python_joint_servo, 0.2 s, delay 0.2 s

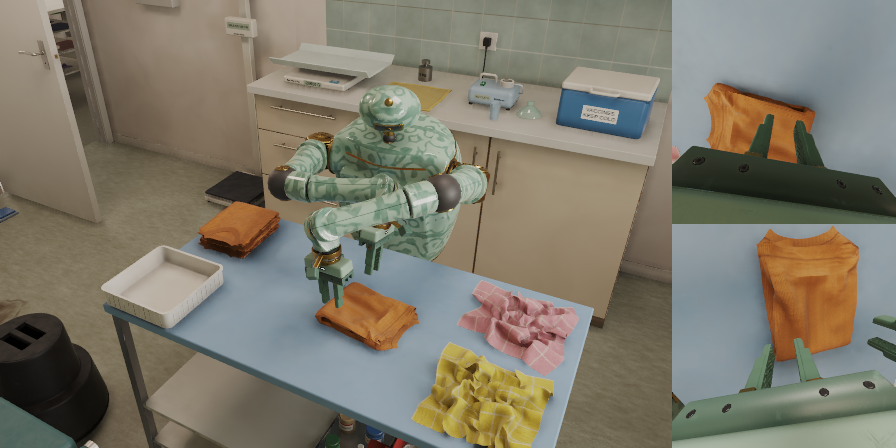R joints 114 -6 -82 92 -139 124 -34, 464 104 97, 24 -2 -97, 97 -2 24, 29. L joints 131 8 -118 67 -92 100 13, 623 74 91, 0 8 -100, -11 -99 -8, 29. Torso joints 166. Base. Camera 1594 642 1001, -74 -42 -52, -49 87 -2
right.servo_j([1.997, -0.109, -1.438, 1.608, -2.434, 2.158, -0.600])
right.gripper.move(0.029)
left.servo_j([2.293, 0.138, -2.052, 1.161, -1.608, 1.743, 0.229])
left.gripper.move(0.029)
torso.move(0.166)
base.move(0.000, 0.000, 0.000)

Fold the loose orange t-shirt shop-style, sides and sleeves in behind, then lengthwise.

right.servo_j([1.948, -0.072, -1.402, 1.661, -2.485, 2.187, -0.330])
left.servo_j([2.284, 0.083, -2.068, 1.102, -1.604, 1.785, 0.197])
